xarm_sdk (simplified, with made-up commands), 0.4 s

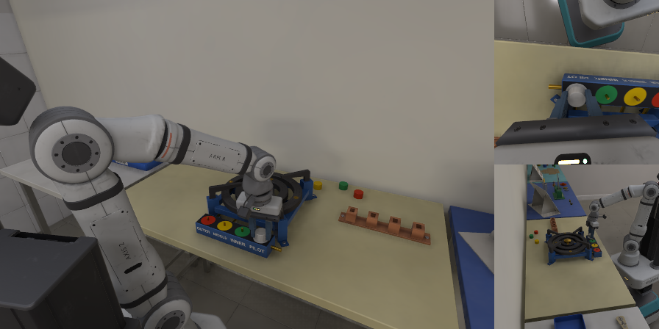R 287 -196 56, 9 -2 -100, 16 99 0, 31. Base. Camera -313 -282 560, 88 17 -43, 17 -98 -4
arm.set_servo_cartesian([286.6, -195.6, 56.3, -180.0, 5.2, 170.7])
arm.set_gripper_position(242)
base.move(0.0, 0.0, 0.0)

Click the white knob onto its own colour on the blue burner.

arm.set_servo_cartesian([286.6, -195.6, 56.7, -179.9, 5.3, 170.7])
arm.set_gripper_position(327)
base.move(0.1, 0.0, 0.0)
